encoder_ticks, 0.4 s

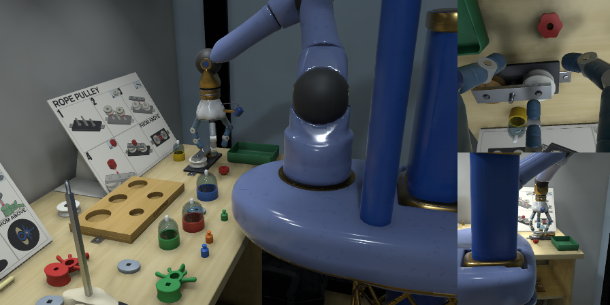R joints -96 -55 -115 112 -61 58 -44, 402 -259 79, 0 0 -100, 57 82 0, 67, tips 0 -41 147, 36 21 147, -36 21 146. Torso joints 589. Base. Camera -30 780 494, 32 -87 -36, -94 -33 -3
960,1424,735,3322,1348,2703,1547,67,0,-41,147,36,21,147,-36,21,146,589,0,0,2048

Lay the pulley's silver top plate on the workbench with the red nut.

918,1426,702,3260,1383,2701,1710,68,0,-42,147,36,21,146,-36,20,147,589,0,0,2048
